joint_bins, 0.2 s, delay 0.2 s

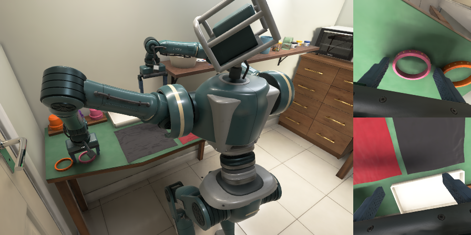R joints 109 -20 -84 61 -73 98 -104, 372 187 965, 0 0 -100, -13 99 0, 110. L joints 24 125 -71 121 100 -22 7, 247 537 758, 30 5 -95, -14 99 1, 84. Torso joints 256. Base. Camera -468 414 1374, 77 -32 -55, -37 -93 2

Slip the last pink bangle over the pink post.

128 128 128 128 128 128 128 255 128 128 128 128 128 128 128 186 128 128 128 128
